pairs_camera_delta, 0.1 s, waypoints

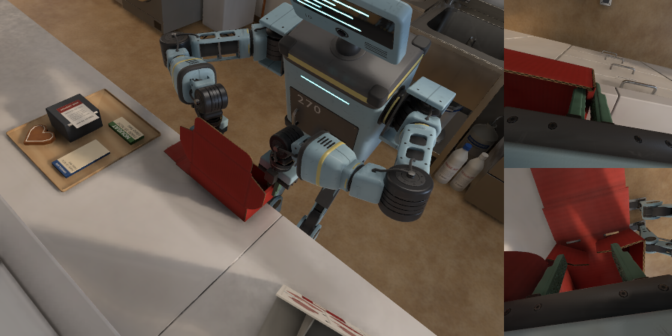R -138 -49 1111, -14 65 75, 65 -51 56, 68. L 63 66 1087, -14 65 75, 74 57 -35, 9. Base. Camera 890, 13 -65 -75

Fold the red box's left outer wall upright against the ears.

R: position x=-1 y=+6 z=+8 rotation rx=+1.2 ry=+0.9 rz=-0.3 grip=+1 | L: position x=-3 y=+6 z=+7 rotation rx=+1.0 ry=-0.7 rz=+0.4 grip=-1 | base forward=+0 left=+0 turn_left=+0.0
